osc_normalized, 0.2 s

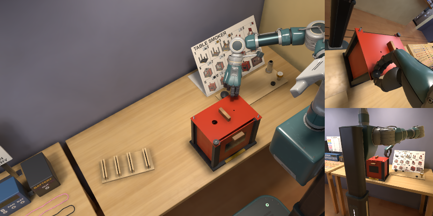R 472 -53 250, 0 0 -100, -70 72 1, 15, tips 11 32 124, 24 63 126, 6 62 124, -10 43 56, -22 42 51. Base. Camera -212 666 1477, 53 -26 -81, -54 -84 -9

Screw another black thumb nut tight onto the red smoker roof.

[0.002, -0.002, 0.000, -0.006, -0.015, -0.070, 0.99, 0.010, 0.001, -0.006, 0.000, 0.000, 0.000, 0.000, 0.000, 0.000, 0.000, 0.000, 0.000, 0.000, 0.000, 0.000, 0.000, 0.000, 0.000]
